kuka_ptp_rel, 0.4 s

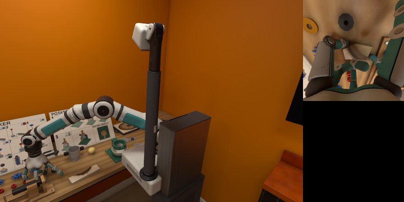R joints -60 57 62 0 60 -69, 400 602 17, 0 0 -100, -64 77 0, 74, tips 0 -34 146, 112 -37 129, 35 48 147, -24 33 147, 20 7 93. Torso joints 671. Base. Camera -554 590 767, 74 -59 -34, -61 -79 5

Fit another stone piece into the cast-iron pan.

PTP_REL {A1 -0.01, A2 -0.10, A3 0.17, A4 0.00, A5 -0.07, A6 0.01}
GRIP(60.2)
SET_thumb({thumb_x 0.0, thumb_y 8.5, thumb_z -0.4})
SET_middle({middle_x -5.9, middle_y -7.6, middle_z 0.0})
SET_ring({ring_x 3.6, ring_y -4.5, ring_z 1.0})
